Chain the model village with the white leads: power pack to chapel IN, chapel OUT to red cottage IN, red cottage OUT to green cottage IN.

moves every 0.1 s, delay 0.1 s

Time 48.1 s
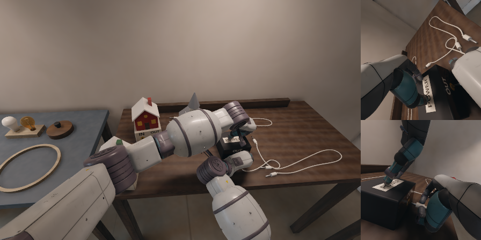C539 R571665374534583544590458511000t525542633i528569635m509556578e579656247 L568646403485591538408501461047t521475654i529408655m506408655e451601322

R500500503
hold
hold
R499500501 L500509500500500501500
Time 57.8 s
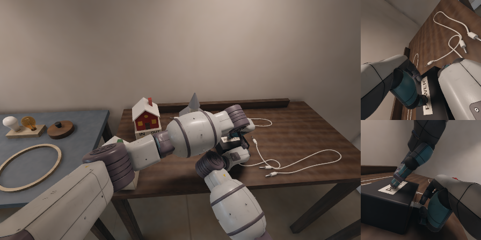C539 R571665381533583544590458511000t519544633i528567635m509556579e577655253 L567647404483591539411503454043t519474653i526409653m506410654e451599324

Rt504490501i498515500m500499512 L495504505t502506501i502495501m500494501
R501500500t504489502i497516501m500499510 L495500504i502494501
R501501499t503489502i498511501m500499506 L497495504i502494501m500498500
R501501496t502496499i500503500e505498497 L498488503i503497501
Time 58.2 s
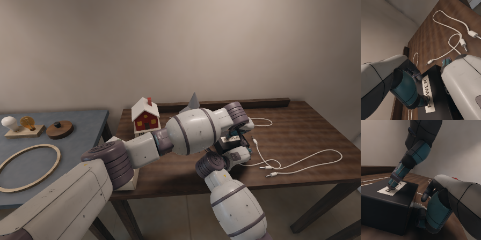C539 R570665380533583544590458511013t523535634i526582635m509554592e577655252 L565646404481591538411501454053t521479654i528405654m506405655e450598323

R501499493t500500499i500499500m500500501 L499484501i501500500
R502495493t500502499 L499482501
R501492494 L499482501
R501487495 L498482502
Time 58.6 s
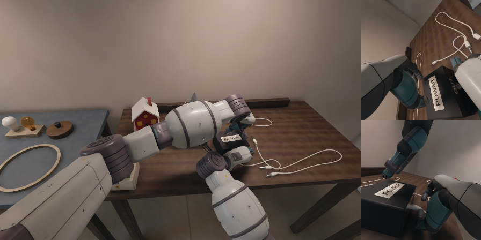C539 R571662378533583544590458511015t524533634i526582635m509554593e579655251 L565637406481591537411500454055t521480654i530404655m506404655e450594325

R501485494 L498484502
R502483490e496502494 L499489501
R503482487e488505488 L500493501
R503483487e490504489 L500498500
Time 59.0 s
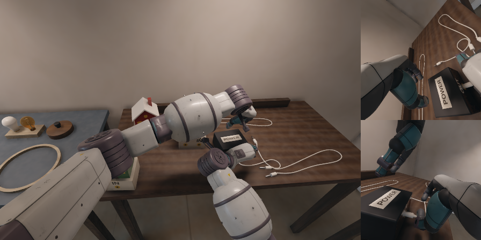C539 R571655375533583544590458511014t524534633i526582635m509554593e579655250 L564631406481591537411500454055t521480654i530404655m506404655e449591327

R503485489
R502493493
hold
hold
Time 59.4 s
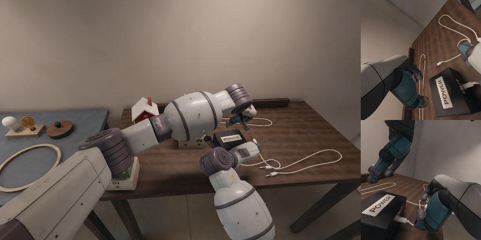C539 R573649371533583544590458511014t524534633i526582635m509554593e576656247 L564630407481591537411500454055t521480654i530404655m506404655e449590327

hold
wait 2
R500502499 L500501499
R500503499
L500501500
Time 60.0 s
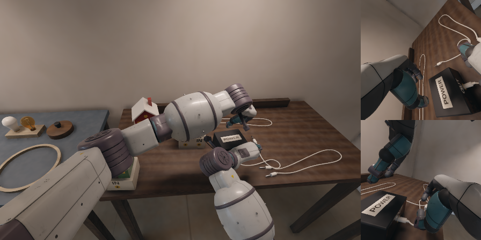C539 R573649371533583544590458511014t524534633i526582635m509554593e576656247 L564630407481591537411500454055t521480654i530404655m506404655e449590327

hold
hold
R502500503499500502500 L491492499500499499500e489496502
R505498506499500503500 L481482498499499498500
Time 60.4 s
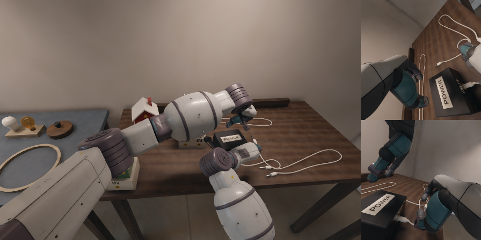C539 R572649371533583544590458511014t524534633i526582635m509554593e576656247 L564629406481591537411500454055t521480654i530404655m506404655e449590327

R507496508500500504500 L472472497499499497500
R507498509499501504500 L466471495499499497500
R508497510499501504500 L462469494499498497500
R510496511499501505500 L460469492498497496500
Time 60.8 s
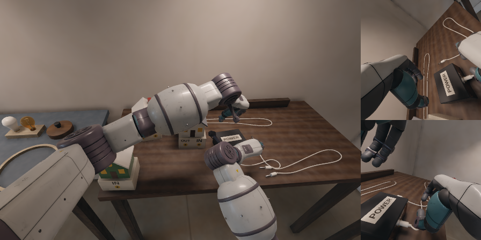C539 R575648375528586543593464511014t524534633i526582635m509554593e576656250 L552617405484592537412504453055t521480654i530404655m506404655e438588328

R511497511499501505500 L457471489498497496500e457494495
R511497512499501506500 L454475486498497496500e454495492
R511496514500501506500 L452479484499496496500
R512495515500501506500 L452483482499495496500
